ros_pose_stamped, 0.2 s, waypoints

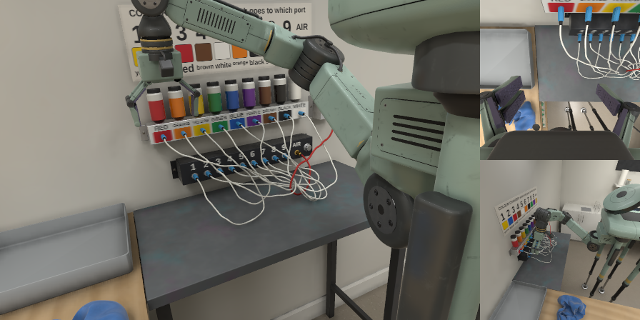R 652 267 302, 18 1 -98, 0 -100 0, 120. Base. Camera -10 360 416, 88 -35 -33, -40 -91 -8
pose: {position: {x: 0.6520, y: 0.2674, z: 0.3023}, orientation: {x: -0.996, y: -0.001, z: -0.091, w: 0.002}}
gripper: {position: 0.1195}
base: {forward: 0.0000, left: 0.0000, turn_left: 0.000}

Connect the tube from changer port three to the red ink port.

finished: true
